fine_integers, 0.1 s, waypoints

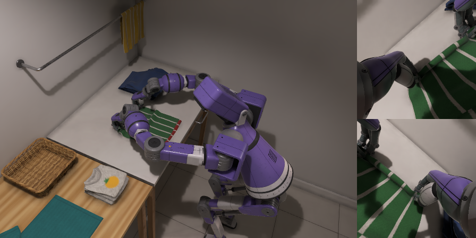R 721 -100 835, -2 1 -100, 99 14 -2, 0, tips 16 47 120, 21 59 126, 3 56 125, -13 52 121. L 721 91 835, -3 -1 -100, -99 13 3, 0, tips 17 -46 121, 18 -59 125, 4 -57 125, -13 -53 122. Base. Camera -20 1036 2032, 27 -67 -69, -90 -42 5
72083,-10028,83492,-20454,-23535,155,0,1626,4721,12049,2141,5881,12553,308,5565,12481,-1273,5186,12131,72108,9146,83482,20504,-23466,-219,0,1727,-4571,12067,1788,-5907,12509,402,-5654,12460,-1271,-5288,12189,0,0,0

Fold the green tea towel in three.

72047,-9978,83022,-20412,-23529,249,0,1912,7115,10752,1949,3602,11550,415,4683,12055,-1273,5182,12131,72067,9081,83014,20458,-23459,-324,0,1910,-6974,10757,1977,-3764,11631,410,-4652,12064,-1270,-5322,12185,8,-8,-1
